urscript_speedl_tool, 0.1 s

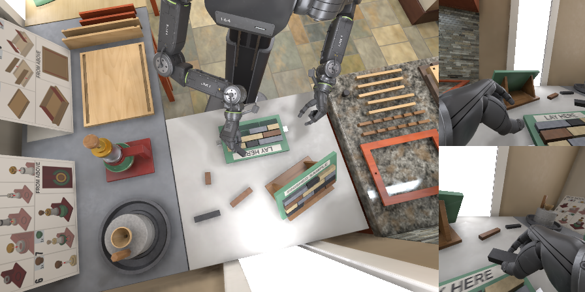R 66 864 248, 32 83 -45, -56 -21 -80, 10, tips 12 23 104, 13 53 105, 6 38 52, -8 35 47, -18 35 43. L 324 839 356, -64 60 -48, -37 31 88, 19, tips 13 -17 105, 13 -61 105, 5 -37 62, -8 -34 56, -18 -33 50. Base. Camera 938, 0 96 28, 100 0 0

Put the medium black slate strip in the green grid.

speedl(in_tool([0.102, -0.218, 0.004, 0.35, 0.35, -0.87]), a=5) # right
rq_move(255) # right
set_thumb([0.000, 0.000, 0.000]) # right
set_index([0.000, 0.000, 0.000]) # right
set_middle([0.000, 0.000, 0.000]) # right
set_ring([0.000, 0.000, 0.000]) # right
set_little([0.000, 0.000, 0.000]) # right
speedl(in_tool([0.000, 0.000, 0.000, 0.00, 0.00, 0.00]), a=5) # left
rq_move(192) # left
set_thumb([0.000, 0.000, 0.000]) # left
set_index([0.000, 0.000, 0.000]) # left
set_middle([0.000, 0.000, 0.000]) # left
set_ring([0.000, 0.000, 0.000]) # left
set_little([0.000, 0.000, 0.000]) # left
set_base([0.000, 0.000, 0.00])
